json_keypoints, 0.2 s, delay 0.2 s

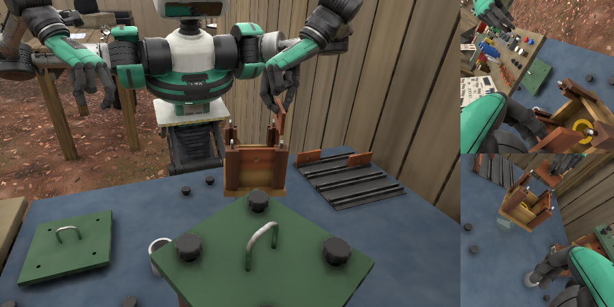R 405 -281 294, 13 -7 -99, 54 84 1, 44, tips 15 17 125, 23 76 126, 7 76 125, -10 40 66, -22 39 60. L 548 102 292, 22 -5 -97, 24 97 0, 3, tips 15 -37 125, 25 -55 126, 6 -56 125, -10 -43 56, -22 -42 51. Base. Camera 1057 -170 513, -82 26 -51, 30 95 0
{"right": {"points": [390.0, -273.0, 412.7, 387.8, -308.5, 293.7, 422.4, -254.4, 294.2], "thumb": [14.9, 17.0, 124.7], "index": [23.5, 76.2, 125.7], "middle": [6.6, 76.3, 125.3], "ring": [-9.7, 40.3, 66.2], "little": [-21.6, 39.3, 59.5]}, "left": {"points": [521.1, 108.2, 409.2, 550.9, 113.3, 292.5, 545.2, 90.6, 292.4], "thumb": [14.7, -37.0, 124.7], "index": [24.7, -54.8, 125.6], "middle": [5.8, -55.9, 125.2], "ring": [-9.8, -42.5, 55.8], "little": [-22.2, -41.5, 50.6]}, "base": [0.0, 0.0, 0.000]}

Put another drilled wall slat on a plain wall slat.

{"right": {"points": [390.0, -273.0, 412.7, 387.9, -308.3, 293.6, 422.3, -254.6, 294.2], "index": [23.5, 76.3, 125.7], "ring": [-9.8, 40.3, 65.9], "little": [-21.5, 39.0, 59.1]}, "left": {"points": [520.0, 107.6, 389.6, 550.0, 111.5, 273.1, 545.3, 92.0, 272.9], "thumb": [16.5, -49.1, 120.7], "index": [22.9, -47.9, 123.0], "middle": [5.4, -50.2, 122.5], "ring": [-9.9, -41.9, 56.1], "little": [-21.8, -41.6, 51.0]}, "base": [-0.1, 0.0, 0.000]}
